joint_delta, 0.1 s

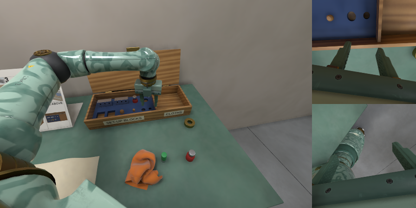R joints 140 74 -102 139 161 -123 110, 297 -285 1107, 0 0 -100, 0 -100 0, 110. L joints 102 47 -95 100 125 -106 107, 503 241 975, 0 1 -100, 35 -94 -1, 52. Torso joints 306. Base. Head 26 43. Camera 153 36 1347, 66 32 -68, 43 -90 0

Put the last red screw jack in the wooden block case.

L502458499536506504512500 E499500
